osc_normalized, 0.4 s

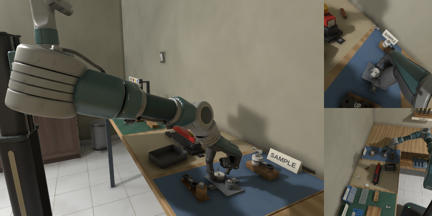R 579 -326 28, 1 1 -100, 98 21 1, 26, tips 15 17 124, 15 74 125, 6 43 73, -10 41 63, -21 39 56. Camera 310 -812 358, 18 95 -24, 98 -19 -1

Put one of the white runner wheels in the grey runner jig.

[0.001, -0.001, 0.029, 0.000, 0.000, 0.000, 0.52, 0.000, 0.016, 0.000, 0.000, 0.000, 0.000, 0.000, 0.000, 0.000, 0.000, 0.000, 0.000, -0.003, 0.002, 0.010]
